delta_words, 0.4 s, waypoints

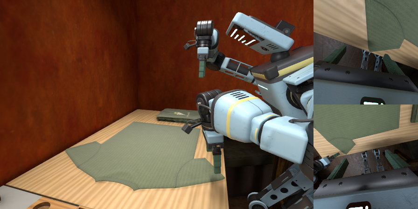R 221 45 887, 0 100 0, 30 0 95, 110. L 198 317 575, 14 98 11, 6 -12 99, 110. Base. Camera 427, 0 21 98, 100 -1 0

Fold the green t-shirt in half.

R right 0 tipaway 0 L right 29 away 73 tipnear 6 cw 14 tipleft 9 B500500500
